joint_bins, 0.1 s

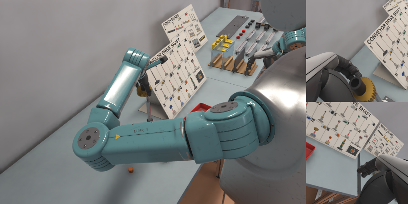R joints 51 86 -59 134 47 -60 59, 404 -338 213, 0 0 -100, 100 0 0, 96, tips 15 -12 123, 21 106 124, 4 106 125. L joints 68 51 -55 115 57 -76 61, 515 182 291, -1 -28 -96, -100 2 1, 50, tips 15 -13 124, 24 -78 125, 6 -78 126. Torso joints 353. Base. Camera -194 554 844, 69 -39 -61, -54 -84 -6

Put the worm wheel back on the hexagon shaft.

128 128 128 128 128 128 128 255 128 128 128 128 128 128 128 128 128 129 123 126 124 125 128 128 94 128 128 128 128 128 128 128 128 128 128 128 128 128
